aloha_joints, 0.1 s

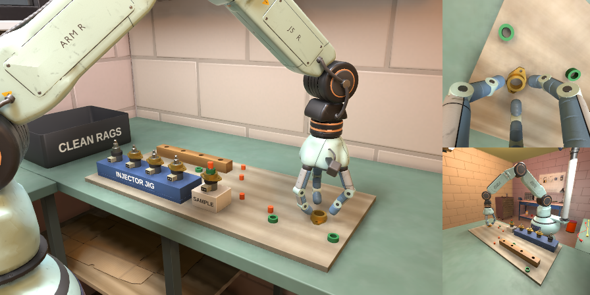R joints 17 35 90 3 48 -126, 511 -157 44, -1 0 -100, -31 95 0, 40, tips 0 -28 147, 24 14 147, -24 14 146. Torso joints 268. Base. Camera -40 -561 398, 57 76 -33, 79 -61 -2
[0.289, 0.611, 1.563, 0.053, 0.837, -2.205, 0.28, 0.000, -0.028, 0.147, 0.024, 0.014, 0.147, -0.024, 0.014, 0.146, 0.268, 0.000, 0.000, 0.000]

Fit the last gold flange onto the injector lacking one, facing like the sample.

[0.288, 0.629, 1.568, 0.054, 0.814, -2.206, 0.28, 0.000, -0.028, 0.147, 0.024, 0.013, 0.147, -0.024, 0.014, 0.147, 0.268, 0.000, 0.000, 0.000]
